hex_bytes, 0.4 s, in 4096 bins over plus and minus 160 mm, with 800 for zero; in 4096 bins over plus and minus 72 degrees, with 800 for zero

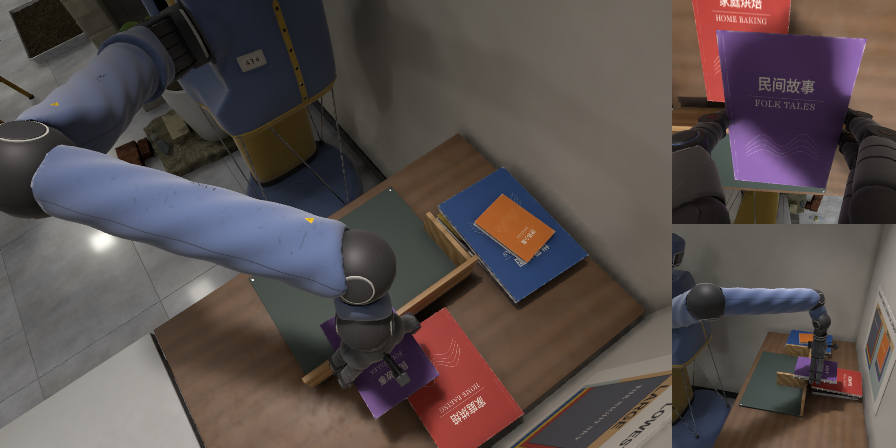R -6 815 121, 5 100 0, -85 5 -53, 134, tips 0 -79 177, 15 78 179, -15 78 179. Base. Camera 992, -9 90 43, 99 10 0

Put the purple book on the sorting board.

33FA8C7658088037E1369800800800800800800800800800800800800
